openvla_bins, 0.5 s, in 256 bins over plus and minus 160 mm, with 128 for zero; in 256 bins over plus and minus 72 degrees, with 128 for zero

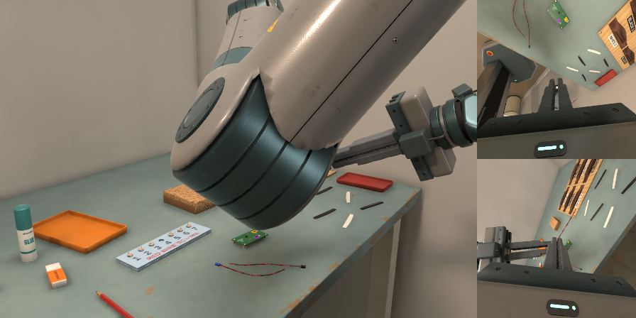R 170 -1 724, -71 25 66, 48 86 19, 2. L 138 7 721, 43 79 43, -16 -40 90, 8. Camera 1167, -1 -96 -28

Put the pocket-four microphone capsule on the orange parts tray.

129 127 128 128 128 128 0 128 128 128 128 128 128 1
